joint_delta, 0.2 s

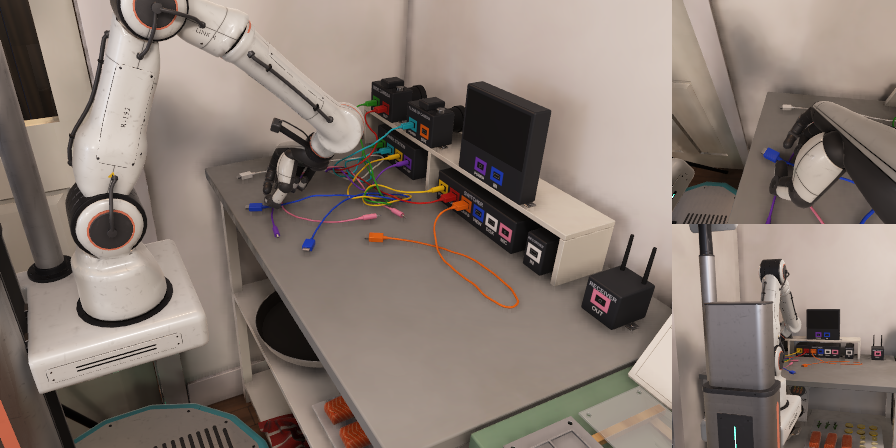R joints -2 14 119 22 84 -114, 401 179 887, -48 12 -87, 24 97 0, 14, tips 24 41 154, 25 91 156, 9 62 105, -14 57 93, -30 55 85. Torso joints 436. Base. Camera 55 -946 1504, 36 78 -51, 91 -42 -1

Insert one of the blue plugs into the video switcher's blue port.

R493498519515480497499t500500500i500500500m500500500r500500500l500500500 B500500500
